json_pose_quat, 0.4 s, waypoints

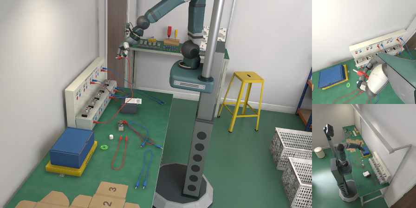R 419 251 1276, 0 69 -72, 72 -50 -48, 0, tips 18 36 106, 18 57 108, 6 45 63. Base. Camera -49 1718 1824, 15 -87 -47, -97 -21 8
{"arm": {"position": [0.419, 0.251, 1.276], "rotation": [0.344, -0.853, -0.363, -0.147], "gripper": 0.000, "thumb": [0.018, 0.036, 0.106], "index": [0.018, 0.057, 0.108], "middle": [0.006, 0.045, 0.063]}, "base": [0.000, 0.000, 0.000]}

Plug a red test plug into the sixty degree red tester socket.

{"arm": {"position": [0.525, 0.185, 1.256], "rotation": [0.347, -0.906, -0.176, -0.167], "thumb": [0.022, 0.061, 0.088], "index": [0.025, 0.032, 0.088], "middle": [0.006, 0.044, 0.063]}, "base": [0.000, 0.000, -0.001]}
